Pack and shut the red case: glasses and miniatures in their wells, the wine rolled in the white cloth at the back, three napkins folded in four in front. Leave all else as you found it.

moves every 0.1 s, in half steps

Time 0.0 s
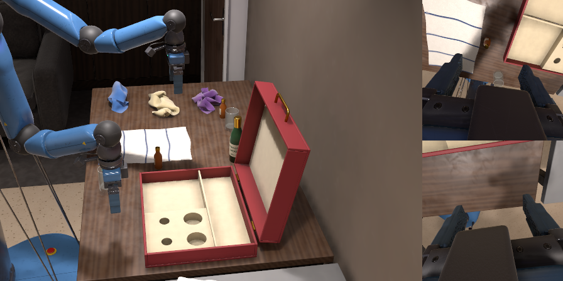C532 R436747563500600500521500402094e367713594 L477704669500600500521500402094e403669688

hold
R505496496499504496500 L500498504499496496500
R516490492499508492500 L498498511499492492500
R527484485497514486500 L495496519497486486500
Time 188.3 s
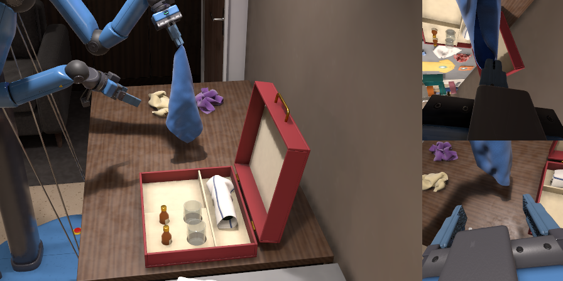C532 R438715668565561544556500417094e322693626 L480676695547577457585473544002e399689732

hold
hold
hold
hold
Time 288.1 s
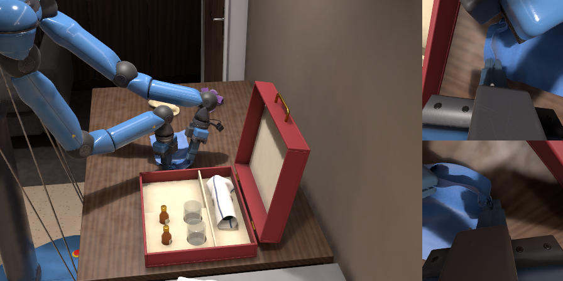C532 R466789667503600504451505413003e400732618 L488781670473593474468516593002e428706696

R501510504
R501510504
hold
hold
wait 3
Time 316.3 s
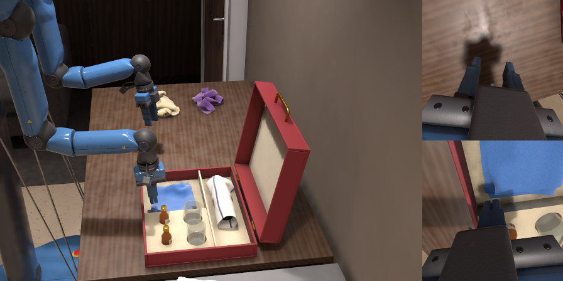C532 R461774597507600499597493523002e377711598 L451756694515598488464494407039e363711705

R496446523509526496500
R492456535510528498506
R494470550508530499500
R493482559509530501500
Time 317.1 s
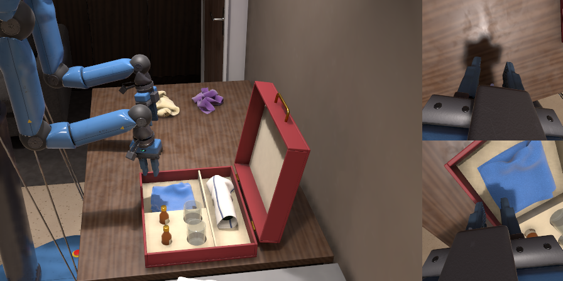C532 R457761621510599508596492474027e374711598 L451756694515598488464495407039e363711705

R489490566510530503500
R489490566510530503505
R489490566510530503500
R489490566510530503503
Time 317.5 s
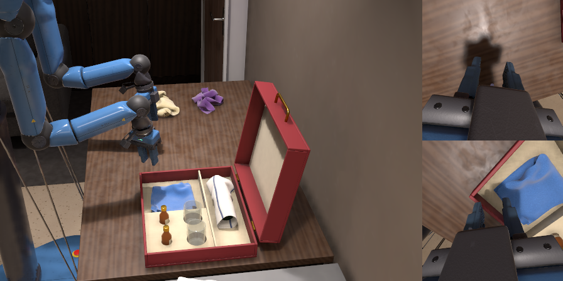C532 R455759634510599512589496455032e375711599 L451756694515598488464495407039e363711705

R489488566510530503500
R490490564510530503500
R494492550507524502500
R496494534504516500500
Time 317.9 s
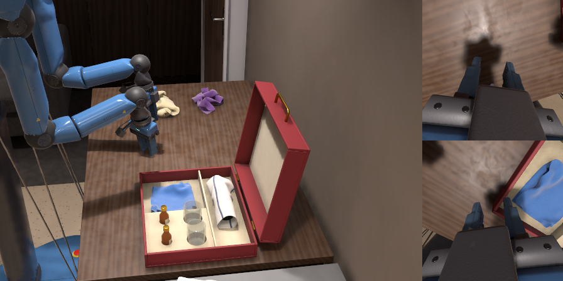C532 R453757648512598515577500436035e377711600 L451756694515598488464494407039e363711705

R498498518
R498500505
hold
hold
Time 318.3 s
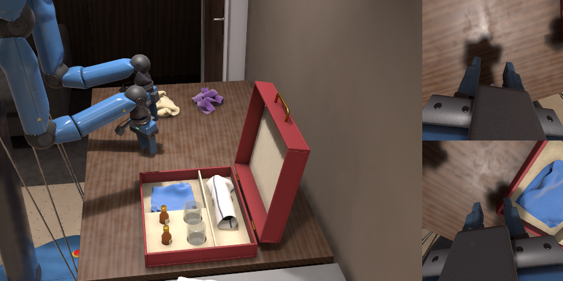C532 R453757649512598516576501435035e377711601 L451756694515598488464494407039e363711705

B500501500
B500504501
B500510501
B500517502
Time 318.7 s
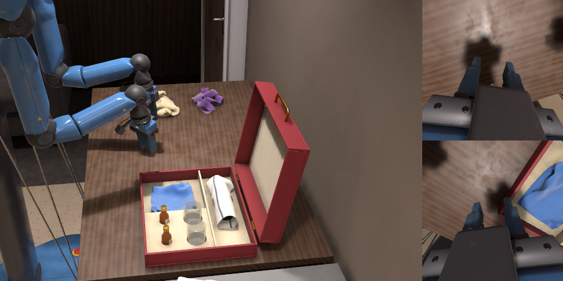C532 R452757652512598516576501435035e377711603 L450756697515598489464495407039e363711707

B501524503
B501531503
B501537504
B501543505
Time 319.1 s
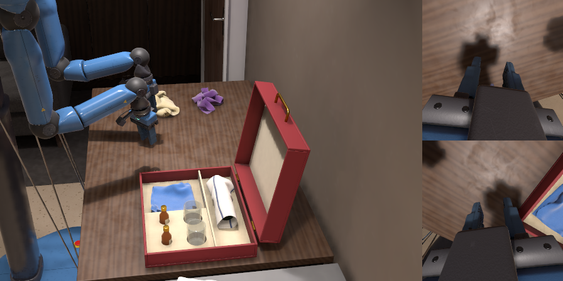C532 R451757668512598516577501436035e376711616 L448756713515598489465495406039e361711720

B501547505
B501551505
B501554506
B501557506
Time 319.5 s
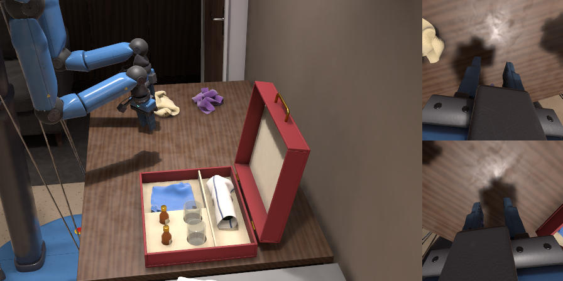C532 R448757692512598516578501437035e374711638 L444756737516598489467495406039e357711742

B501558506
B502559507
B502559507
B501559506
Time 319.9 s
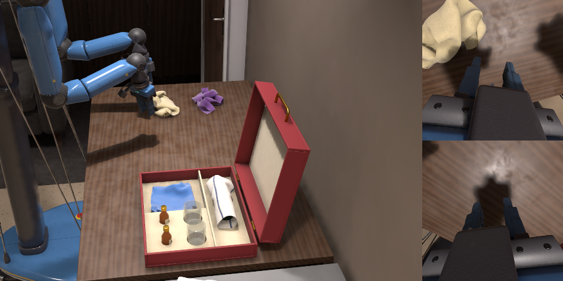C532 R444757717511598516579501439035e371711665 L440756762516598489468494405039e352711768

B501557506
B501554506
B501549506
B501545505
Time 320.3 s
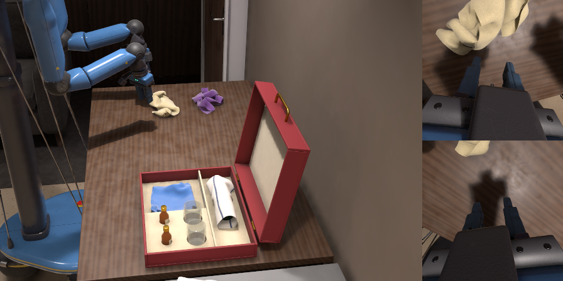C532 R440757743511598516580501440035e368711689 L435756788516598489470494405039e347711792

B501541504
B501536504
B501529504
B500522503
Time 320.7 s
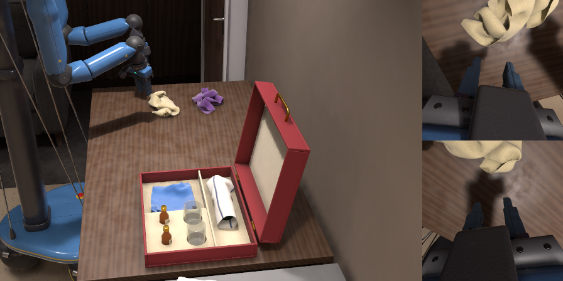C532 R437757762511598516581501441035e366711705 L431756807516598489471494404039e343711808

B500516501
B500509501
hold
hold
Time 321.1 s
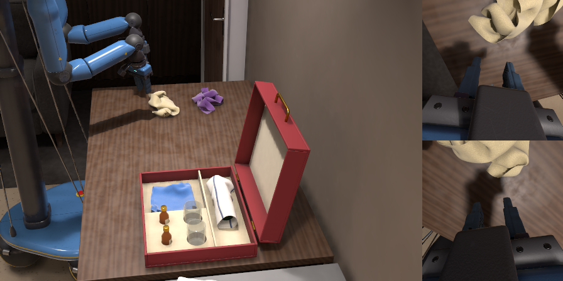C532 R436757765511598516581501441035e365711710 L430756810516598489472494404039e342711812

hold
hold
hold
hold
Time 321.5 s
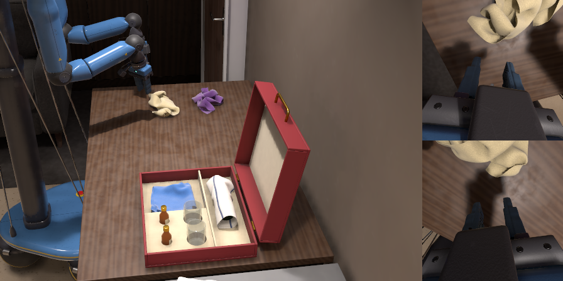C532 R436757765511598517581501441035e365711710 L431756809516598490472494404039e342711812

R503508507496500501500 L508510505501500502500
R507520512494502502500 L519520510502498506503
R512530519493504503500 L529530514503498507500
R514536525490504506500 L535540519504498509500
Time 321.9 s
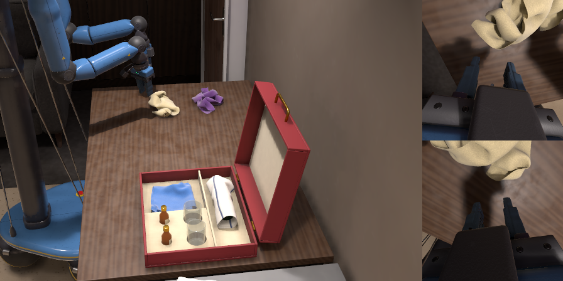C532 R438762768509599512580500440035e368711712 L435761812512599491473495404042e347711813

R515538527490504506500 L538542522504498511500
R513538527489504504500 L539540523504498511500
R513536527489504504500 L537540522504498509500
R513536527489504504500 L536540520504498509500
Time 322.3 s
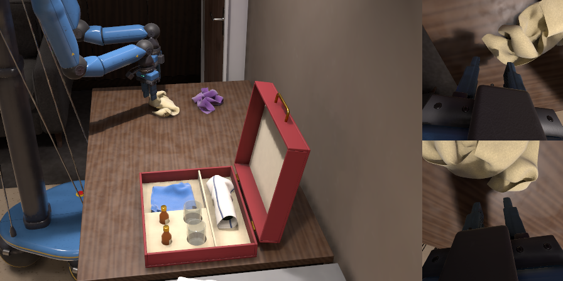C532 R441770773505600504578498438035e376709720 L443769816505600494474495403042e360708814

R511540524491504504500 L533542517504498509500
R509544518493504503500 L527546513505498507500
R504550511 L516552509
R501554504498500501500 L505554502
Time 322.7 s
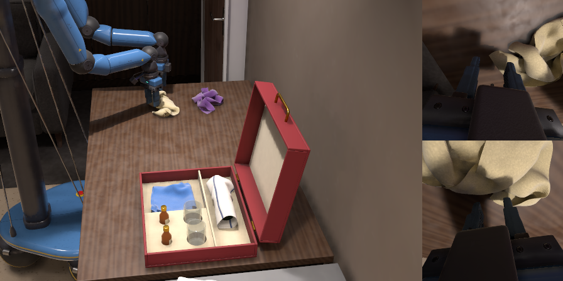C532 R443780777503600498577496436035e382707726 L449780819499600496476496403042e371705815

R500546500 L500544500
R498530501 L497530499500500500500
R497514499 L500514500
hold
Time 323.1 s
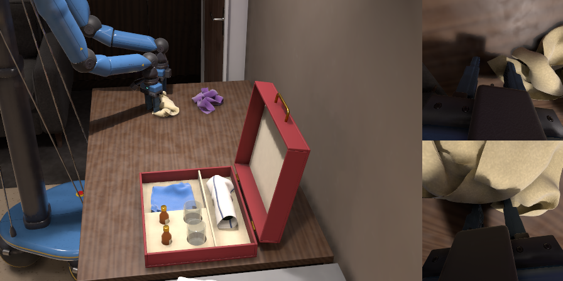C532 R442787777503600497577496436035e384706728 L449787819499600497476496403042e373704815

hold
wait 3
R502500499
L499500498
hold
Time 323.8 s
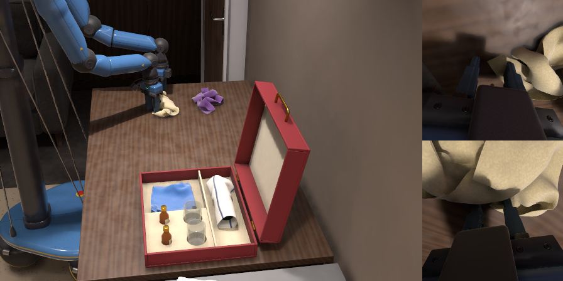C532 R443788777503600497577496436035e384706728 L449787819499600497476496403042e373704815

hold
hold
R499504498 L500504500
R499508498 L500510500
R500510500 L500510500
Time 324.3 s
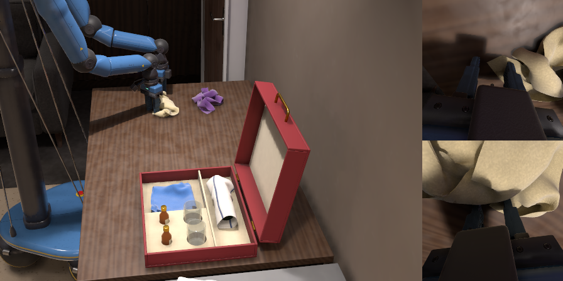C532 R443789777503600497577496436035e384706728 L449789819499600497476496403042e374704815

R501510502 L500510500
hold
hold
R499506498501500502500
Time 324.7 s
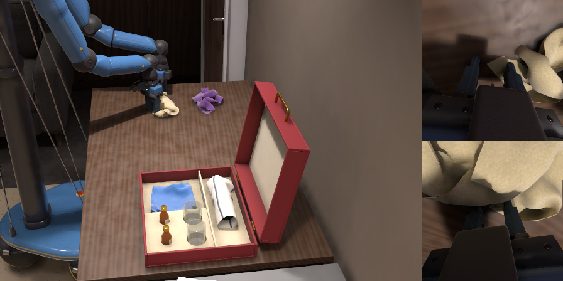C532 R443789777503600497577496436035e384706728 L449789819499600497476497403042e374703815

hold
hold
R498506501500500500497 L500506500500500500496
R500506500 L499506498
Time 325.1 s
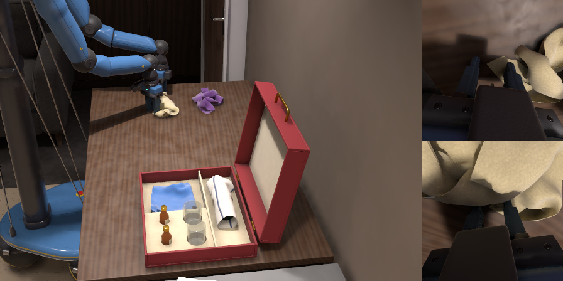C532 R443789777504600498577496436035e384706728 L449789819499600497476497403042e374703815

R499506498501500502494 L499506498498500501492
hold
hold
hold
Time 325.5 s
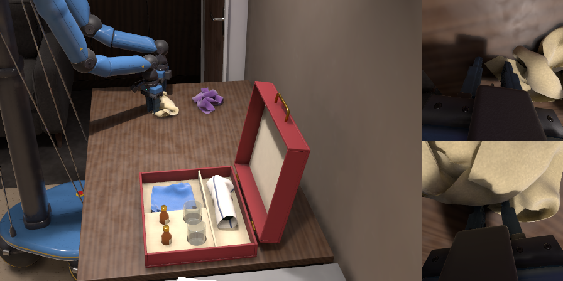C532 R443789777504600498576496436029e384706728 L449789819499600496476496403034e374703815

R500506500499500503496 L499506498500500500496
hold
hold
R499506498501500502496 L497506499500500500495
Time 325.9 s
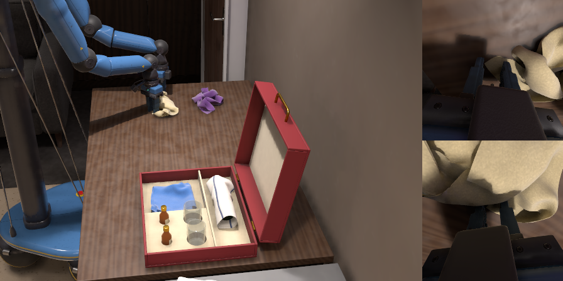C532 R443789777503600497576496436025e385706728 L449789819500600496476496403029e374703815

hold
hold
R497508499499500503496 L497506499501500502496
hold
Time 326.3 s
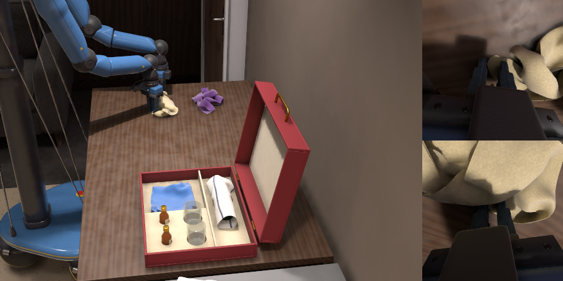C532 R443789777503600498576496435017e385706728 L449789818500600496476496403021e374704815

R497506499
R499506498501498502496 L499506498501500502495
hold
hold
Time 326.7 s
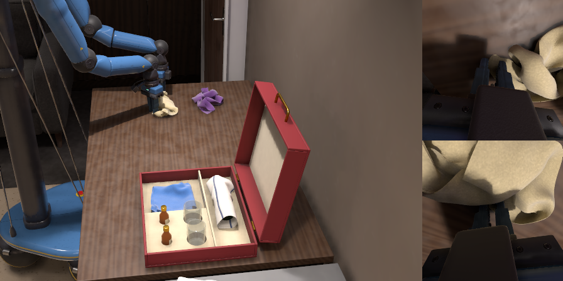C532 R443789777503600498577496436014e385706728 L449789818499600496476496403016e374703815

R497508499499500503496 L497506499500500500496
hold
R497508499
R497508499501500502497 L497506499501500502497
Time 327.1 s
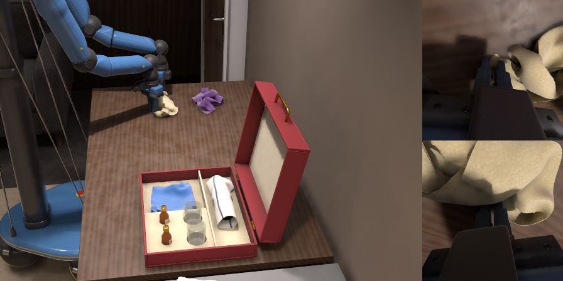C532 R443789777503600498577496436010e385706728 L449789818500600496476496403012e374704815

R499508498
R497508499499500503504
R497508499 L497506499500500500497
hold
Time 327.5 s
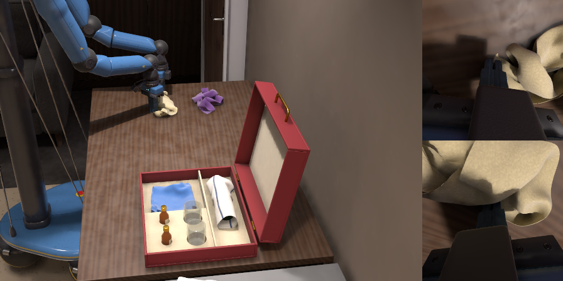C532 R444789777503600498576496436004e385706728 L448789818500600496476496403002e374704815

L497506499501500502505
R499508498501500502497
hold
hold
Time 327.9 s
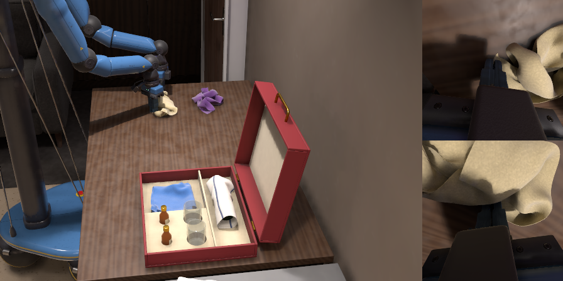C532 R444789777503600498576496436006e385706728 L448789818500600497476497403002e374704815

R499508498498500501507
hold
hold
hold
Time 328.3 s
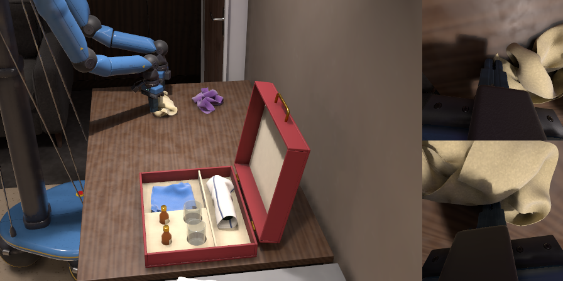C532 R444789777504600498576496435003e385706728 L448789818500600497476497403003e374704815

R497508499501498502495 L499506498498500501495
R499508498 L499506496
hold
hold
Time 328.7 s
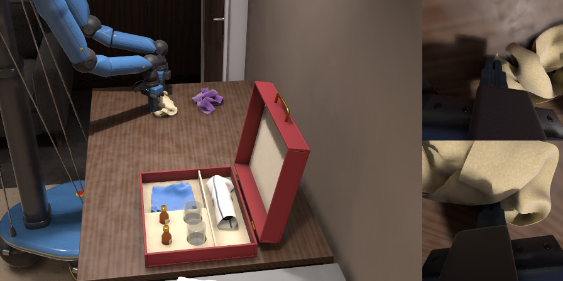C532 R444789777503600498577496436003e385706728 L448789817500600496476496403001e374704815

L497506499501500502500
hold
hold
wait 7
R497504499
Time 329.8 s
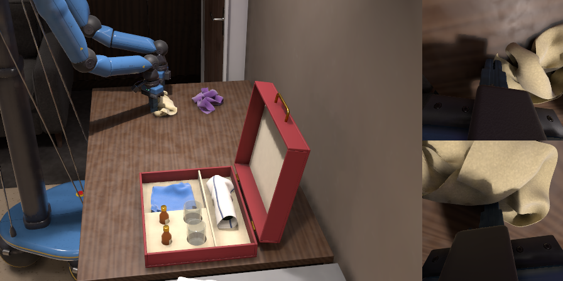C532 R444789776504600498577496436000e385706728 L448789817500600496476496403001e374704815

R497502499
R499496498
R499492498
R500488500
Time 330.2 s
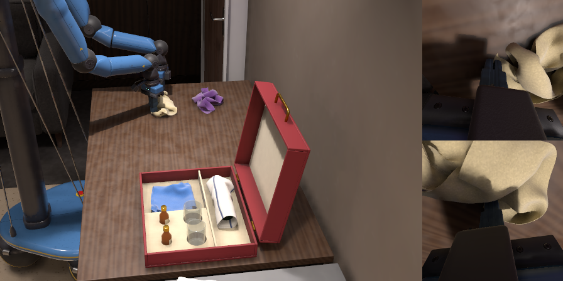C532 R444788776503600498577496436000e384706727 L448789817499600496476496403001e374704815

R500486500498500501529
R500488500
R501488502500500500540
R500490500500500500540
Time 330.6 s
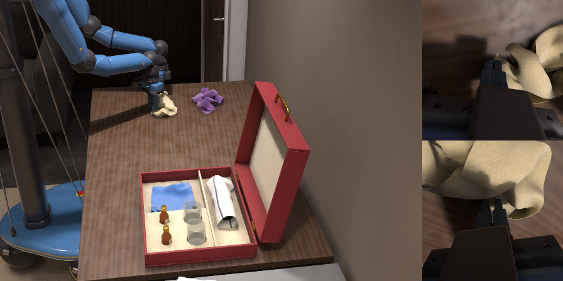C532 R444785776503600498577496436015e384706727 L448789817499600496476496403001e374704815

R500494500500500500535
hold
hold
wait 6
R499504503500496500500
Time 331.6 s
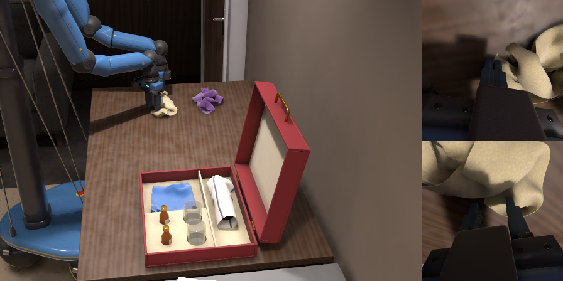C532 R443784776503600497577496436042e383706727 L448789817499600496476496403001e374704815

R495510504500492500500
R493514505500492500500
R493512505499492498500
R497506503
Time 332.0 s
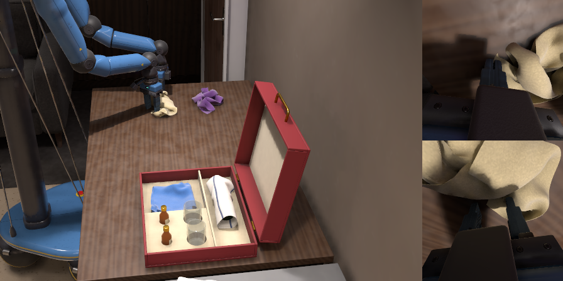C532 R442787777503600498580496440042e383706727 L448789817499600496476496403001e374704815

hold
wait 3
R500502500
R500506500
R500508500
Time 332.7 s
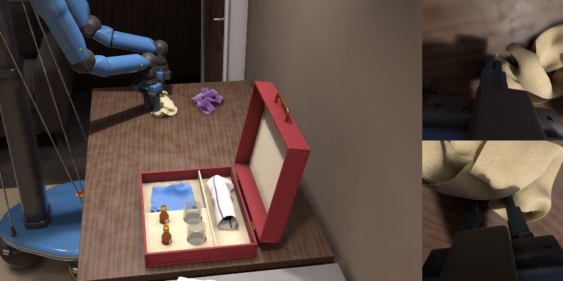C532 R442787777504600497581495441042e383706727 L448789817499600496476496403001e374704815

R503508501
R500508500
R500508500
R500508500
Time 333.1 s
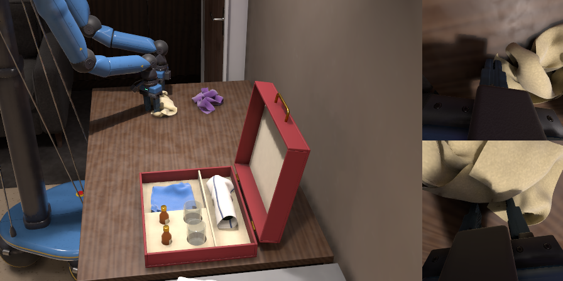C532 R442789777504600497581495441042e384706728 L448789817499600496476496403001e374704815

hold
hold
R502508499500500500495
R502508499500500500491
R503508497
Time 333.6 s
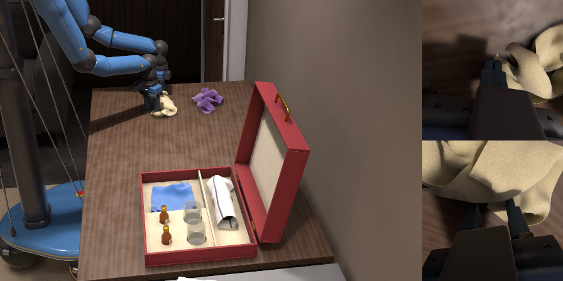C532 R442789777504600497581495441037e384706728 L448789817500600496476496403001e374704815

hold
hold
R499508498499500503496
R501508497
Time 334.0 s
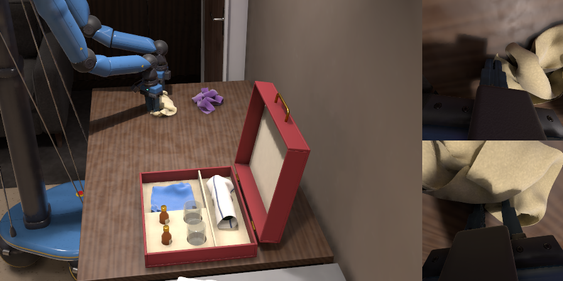C532 R443789777504600497581495441030e384706728 L448789817500600496476496403001e374704815

R501508497501500502494
hold
R499508498
R499508498499500503496
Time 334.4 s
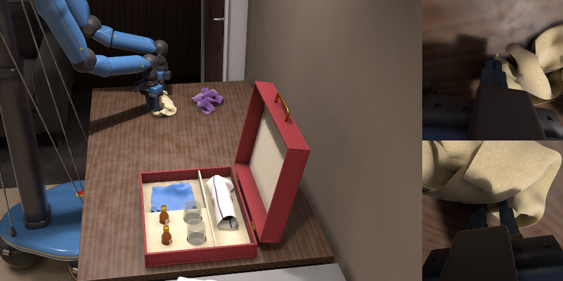C532 R443789777504600497581495441021e384706728 L448789817500600496476496403001e374704815

R501508497
hold
hold
R499508498500498500496
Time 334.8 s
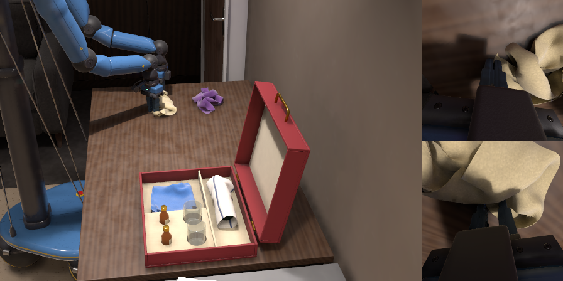C532 R443789777504600497581495441017e385706728 L448789817500600496476496403001e374704815

hold
R499508496501500502500
hold
R499508498499500503495
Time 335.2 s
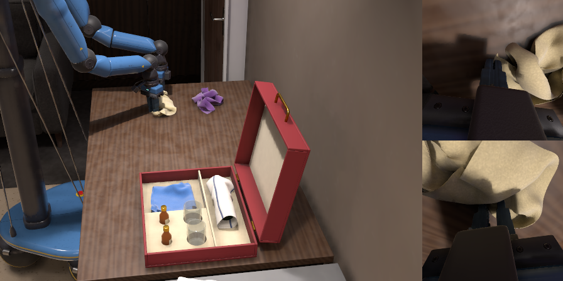C532 R444789777505600498581495441012e384706728 L448789817500600496476496403001e374704815

hold
R499508496
hold
R499508498501500502497
hold
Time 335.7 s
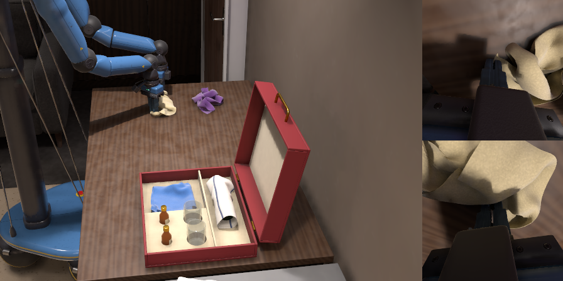C532 R444789777504600498581495441008e384706728 L448789817500600496476496403001e374704815

hold
hold
R499508496498500501497
hold
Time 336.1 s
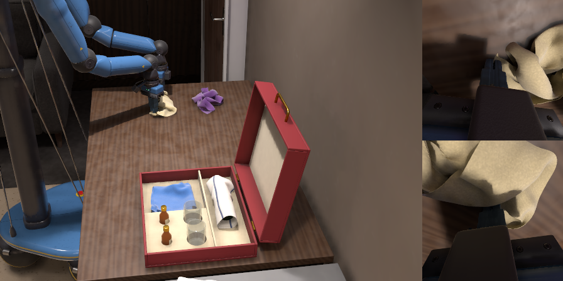C532 R444789776504600498581495441002e384706728 L448789817500600496476496403001e374704815

R499508496499500503505
hold
R501508497499500503495
hold
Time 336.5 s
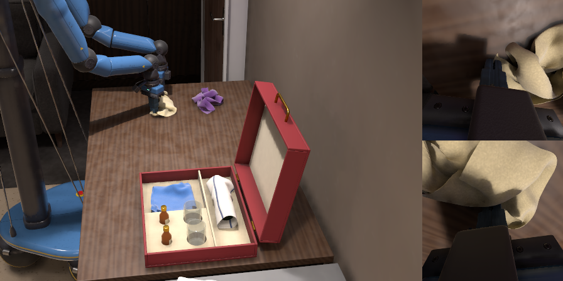C532 R444789776504600498581496441003e385706728 L448789817500600496476496403001e374704815

R500508496
hold
hold
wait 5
R499494496501496502500 L497492499503506501500
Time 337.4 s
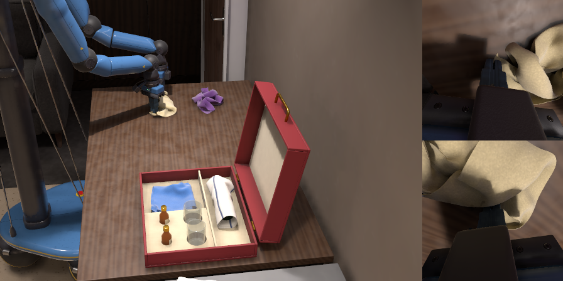C532 R444789776504600498581496441002e385706728 L448789817500600496476496403001e374704815

R500476494501492504500 L496474500504512500500
R501454491501488504500 L496452500504518499500
R498440490503484503500 L491440499504522499500
R495434487504482500500 L485436499502526495500
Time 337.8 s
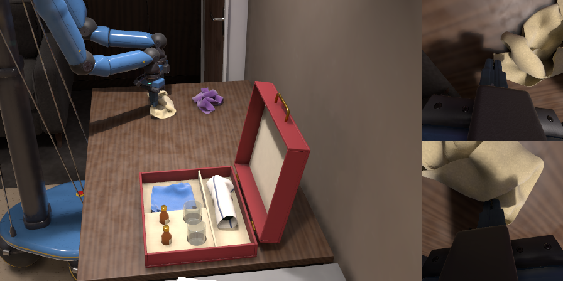C532 R444778774502600500587499450002e382707725 L447778817501600499461499408001e369706814

R494436485505480496500 L480436499501528491500
R495438482506478493500 L478438500500530489500
R495440482507476491500 L478438500498530488500
R495440481507476491500 L478440500498530488500
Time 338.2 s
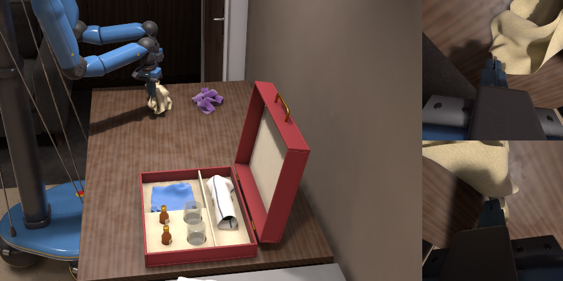C532 R443764770507600506594496465002e376709719 L442764817509600497442503419001e358709813

R495438481507476491500 L478440498499532487500
R495438482506478489500 L477440496499532487500
R495440482506478489500 L478438498498530488500
R493440481505478490500 L478438498498530488500
